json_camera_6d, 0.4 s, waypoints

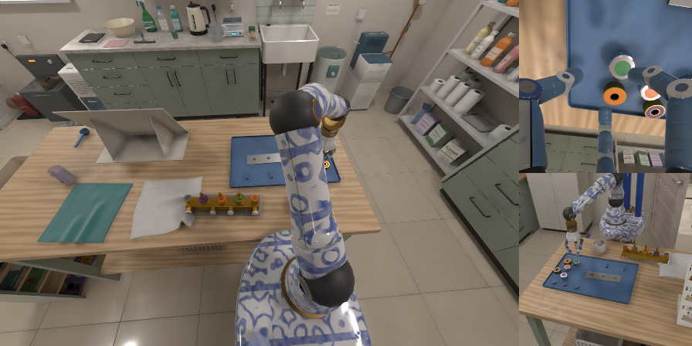R 250 -59 801, -1 60 80, 29 -76 57, 57, tips 0 -36 146, 32 18 146, -32 18 147. Base. Head -4 54. Camera 1588, 0 -59 -81
{"arm": {"position": [0.250, -0.059, 0.801], "rotation": [-0.956, -0.238, 0.169, 0.292, -0.765, 0.575], "gripper": 0.057, "thumb": [0.000, -0.036, 0.146], "index": [0.032, 0.018, 0.146], "middle": [-0.032, 0.018, 0.147]}, "base": [0.000, 0.000, 0.000], "head": [-0.070, 0.943]}

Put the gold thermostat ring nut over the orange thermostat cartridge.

{"arm": {"position": [0.307, -0.064, 0.844], "rotation": [-0.999, 0.027, -0.019, -0.034, -0.808, 0.588], "gripper": 0.057, "thumb": [0.000, -0.036, 0.146], "index": [0.032, 0.018, 0.146], "middle": [-0.032, 0.018, 0.147]}, "base": [0.000, 0.000, 0.000], "head": [-0.069, 0.943]}
